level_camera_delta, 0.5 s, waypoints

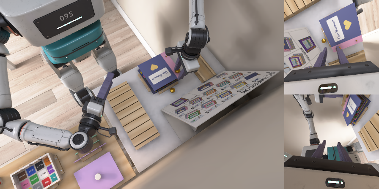R -102 645 285, 27 18 95, -20 97 -13, 50. L 204 747 373, 0 100 0, -28 0 96, 40. Base. Camera 859, 4 94 33, 100 -4 0

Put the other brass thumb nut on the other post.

R500500500500501500500 L494506474500397500503 B499500500
